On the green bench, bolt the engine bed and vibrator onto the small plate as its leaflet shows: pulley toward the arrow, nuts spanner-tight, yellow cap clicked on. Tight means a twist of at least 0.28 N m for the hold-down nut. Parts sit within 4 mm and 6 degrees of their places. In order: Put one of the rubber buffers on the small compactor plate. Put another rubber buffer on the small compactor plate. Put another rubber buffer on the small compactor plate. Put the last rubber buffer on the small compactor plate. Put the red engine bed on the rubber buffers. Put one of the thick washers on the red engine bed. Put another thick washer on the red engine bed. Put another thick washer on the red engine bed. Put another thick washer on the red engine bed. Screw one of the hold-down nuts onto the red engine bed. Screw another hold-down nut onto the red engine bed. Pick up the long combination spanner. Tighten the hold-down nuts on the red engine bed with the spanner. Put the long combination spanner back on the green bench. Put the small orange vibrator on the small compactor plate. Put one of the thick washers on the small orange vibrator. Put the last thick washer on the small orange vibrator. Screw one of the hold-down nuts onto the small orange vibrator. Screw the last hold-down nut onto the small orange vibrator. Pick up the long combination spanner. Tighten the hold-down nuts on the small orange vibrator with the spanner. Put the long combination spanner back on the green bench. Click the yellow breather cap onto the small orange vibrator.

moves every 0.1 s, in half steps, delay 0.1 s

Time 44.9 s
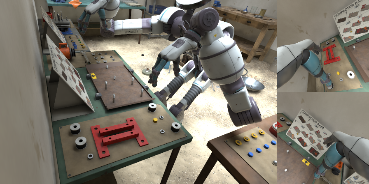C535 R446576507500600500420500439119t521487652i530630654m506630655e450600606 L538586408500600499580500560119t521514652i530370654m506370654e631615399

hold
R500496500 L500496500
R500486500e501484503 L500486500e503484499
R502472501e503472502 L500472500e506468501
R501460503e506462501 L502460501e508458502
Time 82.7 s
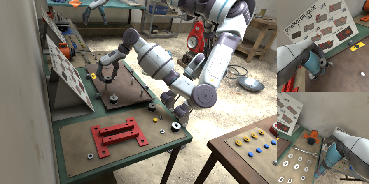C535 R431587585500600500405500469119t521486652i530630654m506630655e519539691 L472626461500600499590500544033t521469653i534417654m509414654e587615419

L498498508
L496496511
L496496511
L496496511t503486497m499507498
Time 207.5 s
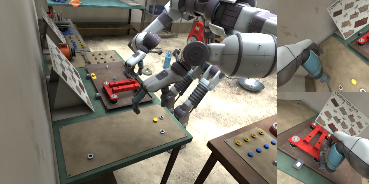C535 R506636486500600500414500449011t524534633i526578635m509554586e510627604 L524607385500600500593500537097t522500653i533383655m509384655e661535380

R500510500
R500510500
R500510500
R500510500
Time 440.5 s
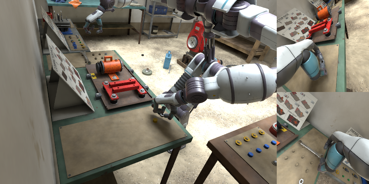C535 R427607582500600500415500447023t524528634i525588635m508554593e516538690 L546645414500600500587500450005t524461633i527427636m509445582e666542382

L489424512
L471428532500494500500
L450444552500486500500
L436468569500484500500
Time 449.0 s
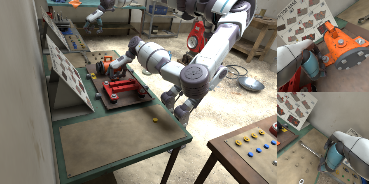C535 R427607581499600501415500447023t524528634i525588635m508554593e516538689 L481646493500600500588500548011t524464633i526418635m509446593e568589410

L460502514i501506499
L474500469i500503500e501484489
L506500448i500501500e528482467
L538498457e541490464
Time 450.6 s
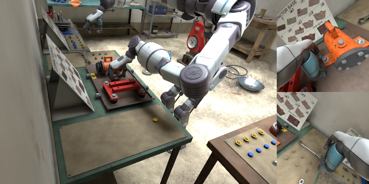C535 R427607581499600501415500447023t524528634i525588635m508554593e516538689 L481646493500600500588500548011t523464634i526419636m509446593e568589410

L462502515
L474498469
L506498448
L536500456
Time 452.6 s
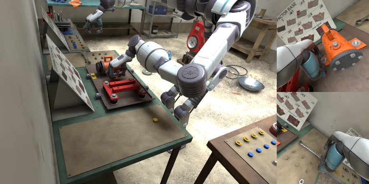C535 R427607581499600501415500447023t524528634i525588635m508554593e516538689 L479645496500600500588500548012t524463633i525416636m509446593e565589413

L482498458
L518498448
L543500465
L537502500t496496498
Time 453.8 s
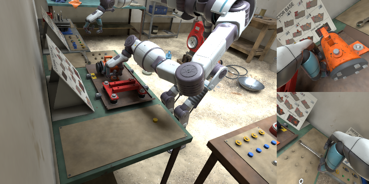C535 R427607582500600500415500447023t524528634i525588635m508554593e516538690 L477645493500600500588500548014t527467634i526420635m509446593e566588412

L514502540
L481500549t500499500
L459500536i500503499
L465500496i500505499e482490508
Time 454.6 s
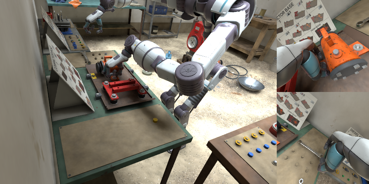C535 R427607582500600500415500447023t524528634i525588635m508554593e516538690 L476645493500600500588500548013t529467635i526420635m509446593e566588412

L517502539t498498499
L481502549t500499500
L459500536t501500500i501504499
L465500496i501505499
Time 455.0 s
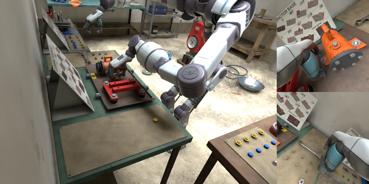C535 R427607581499600501415500447023t524528634i525588635m508554593e516538689 L479646496500600500588500548012t523463633i525416636m509446593e565590413

L485498457i500501499e515482478
L520500449e534484464
L541500464i500499500e539494467
L535502499t495496499e518506489
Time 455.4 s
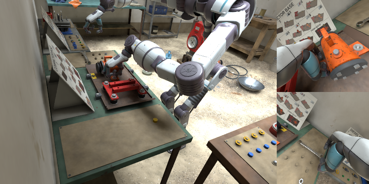C535 R427607582499600500415500447023t524528634i525588635m508554593e516538690 L476645493500600500588500548014t528467634i526420635m509446593e566588412

L514500540e485512519
L483502550e463510537
L459502536t501500500i500503499
L464502496i501505499
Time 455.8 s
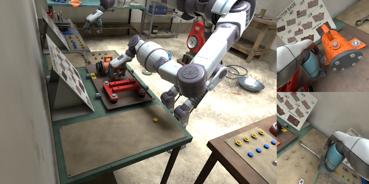C535 R427607581499600501415500447023t524528634i525588635m508554593e516538689 L479645496500600500588500548012t523463633i526416636m509446593e565590413

L485500457i500502500
L520500449i500501500
L541500464t496499499i500499500e538492466
L524502490t494496498
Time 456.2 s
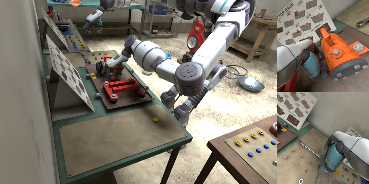C535 R427607582500600500415500447023t524528634i525588635m508554593e516538690 L476645493500600500588500548014t529467635i526420635m509446593e566589412

L495502520
L485500526t500499500
L492500514
L500500504
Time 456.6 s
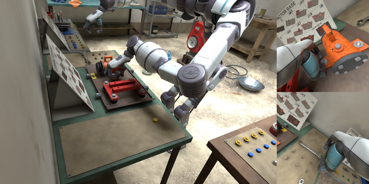C535 R427607582500600501415500447023t524528634i525588635m508554593e516538689 L478646494500600500588500548010t523464633i526420635m509446593e566589412

hold
hold
hold
L510500483
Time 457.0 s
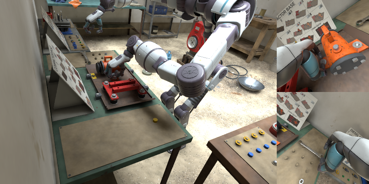C535 R427607582499600500415500447023t524528634i525588635m508554593e516538690 L478646494500600500588500548010t524463633i526420635m509446593e566589412

L518500471
L519500499e507496492
L509500537
L481500547
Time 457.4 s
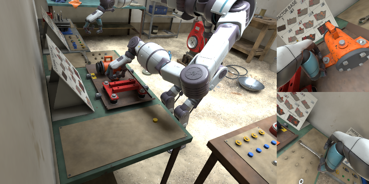C535 R427607582500600500415500447023t524528634i525588635m508554593e516538690 L481646492500600500588500548010t524463633i526420635m509446593e569589410

L459502536i500504499
L463500497i500505499
L484498459i500502500e513482477
L520500449i500501500
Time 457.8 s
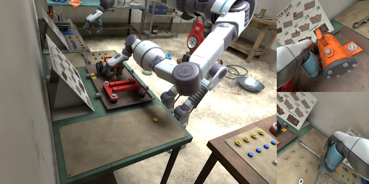C535 R427607582500600500415500447023t524528634i525588635m508554593e516538690 L475646498500600499588500548010t524463633i526420635m509446593e563590415

L542500462500500500500i500499500
L535502499t495496499
L516502541
L483502550e462508534
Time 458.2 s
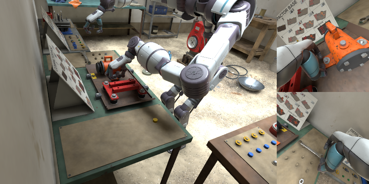C535 R427607582499600500415500447023t524528634i525588635m508554593e516538690 L481645491500600500588500548011t524464633i526420635m509446593e569589410

L459502536t501500500i501504499e459498532
L463500497i501505499
L485498457
L520498449i499500500
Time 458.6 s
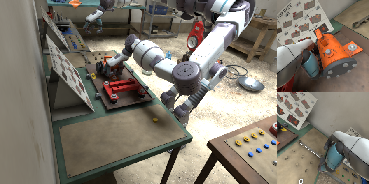C535 R427607582500600500415500447023t524528634i525588635m508554593e516538690 L475646498501600499588500548010t524463633i526420635m509446593e563589415

L543500465t497499499i500499500
L537502500t495496498e516502488
L516502541e481508517
L481500549e462508534
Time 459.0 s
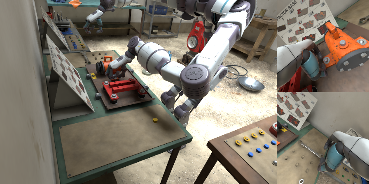C535 R427607582499600500415500447023t524528634i525588635m508554593e516538689 L480645491500600500588500548011t525464633i526420635m509446593e569589410

L459502536i500504499e461502533
L464502496i500505499
L484500459i500501500
L517498450
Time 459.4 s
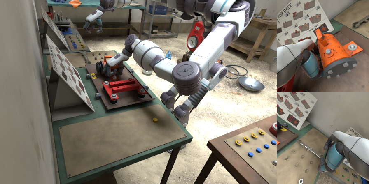C535 R427607583500600500415500447023t524528634i525588635m508554593e516538690 L475646498501600499588500548010t524463633i526420635m509446593e563589415

L541500464
L538502498e519502487
L517502539e484508516
L481500549e462508534
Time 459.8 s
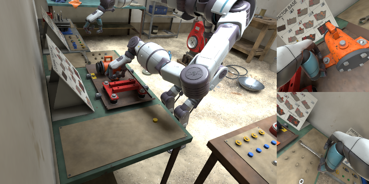C535 R427607582499600500415500447023t524528634i525588635m508554593e516538690 L481646492500600500588500548011t524464633i526420635m509446593e569589410

L458500538e460504535
L464502498i501505498e483494509
L485500457i500501499e515486478
L520498449
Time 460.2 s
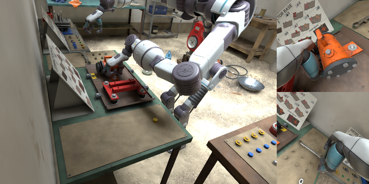C535 R427607582500600500415500447023t524528634i525588635m508554593e516538690 L475646498501600499588500548010t524464633i526420635m509446593e563590415

L542500462
L537502496t493497499
L517500539t498499500
L483500550t500500501e462508534
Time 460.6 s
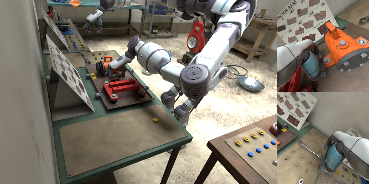C535 R427607582499600500415500447023t524528634i525588635m508554593e516538690 L481646492500600500588500548011t524464633i526420635m509446593e569589410

L458502538t501500500e457498531
L463504497t501500500i501505500
L484500459i500501500
L518496448
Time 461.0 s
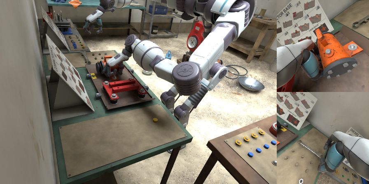C535 R427607583500600500415500447023t524528634i525588635m508554593e516538690 L475646498501600499588500548011t524464633i526420635m509446593e563590415

L539498463t497499499
L526502487t493497498e518496485
L497502521t497498499
L487502527t499499500
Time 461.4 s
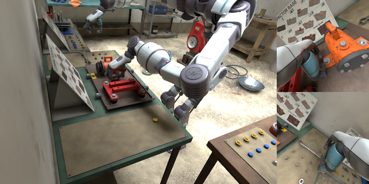C535 R427607582499600500415500447023t524528634i525588635m508554593e516538690 L480646491500600500588500548011t525464633i526420635m509446593e569589409

L491502516
hold
hold
hold
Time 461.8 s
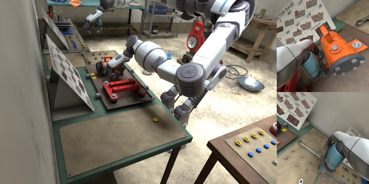C535 R427607582500600500415500447023t524528634i525588635m508554593e516538690 L478646495500600500588500548010t524464633i526420635m509446593e566589412

hold
L510500483
L521500471
L522500498
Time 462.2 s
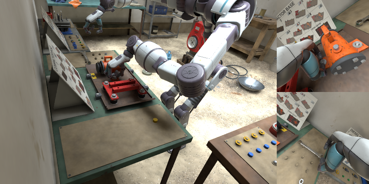C535 R427607582500600500415500447023t524528634i525588635m508554593e516538690 L478646493500600499588500547010t524464633i526420635m509446593e567589411

L509500537e480506519
L480500548e461504533
L457500540e458502534
L462504499i501505499e483496509
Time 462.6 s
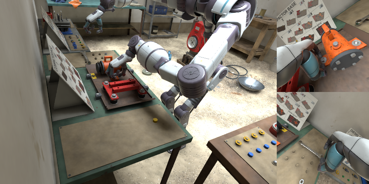C535 R427607581499600501415500447023t524528634i525588635m508554593e516538689 L480645496500600500588500548012t524464633i525416636m509446593e566590413

L482500458i500501500e515488478
L520498449e537488463
L544500463
L537502496
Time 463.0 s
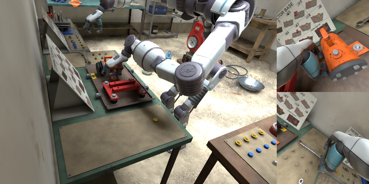C535 R427607583500600500415500447023t524528634i525588635m508554593e516538690 L476646494501600500588499547013t530467634i526420635m509446593e565589412

L517502539
L481500549
L457500540e459500532
L463502497i501504499e482490508
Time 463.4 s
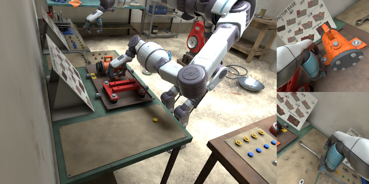C535 R427607581499600501415500447023t524528634i525588635m508554593e516538689 L480645496500600500588500548012t524464633i525416636m509446593e566591413

L484498459e515484478
L520500449e537490463
L544500463e542496466
L539504497e521506487
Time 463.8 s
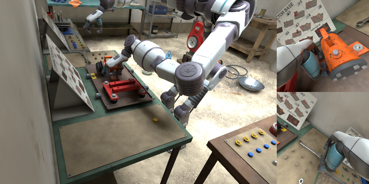C535 R427607583500600500415500447023t524528634i525588635m508554593e516538690 L476645494500600500588500547013t531467635i526420635m509446593e565589412

L514500540e486512517
L481502549e462512534
L458500538e461504533
L464502498e485494510
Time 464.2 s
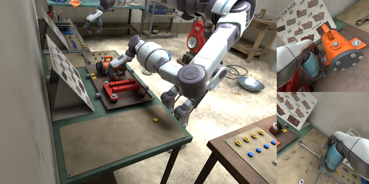C535 R427607581499600501415500447023t524528634i525588635m508554593e516538689 L479645496500600500588500548012t524464633i526417636m509446593e566590413

L484498459e516486479
L520500449e537490463
L544502463e542498466
L536502497e520506488
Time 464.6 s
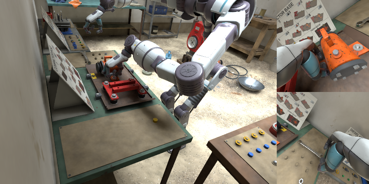C535 R427607583500600500415500447023t524528634i525588635m508554593e516538690 L476645494501600500588500547013t530467634i526420635m509446593e566589412

L516500541e485512519
L483502550e462510534
L458502538e461504533
L463502497e485494510
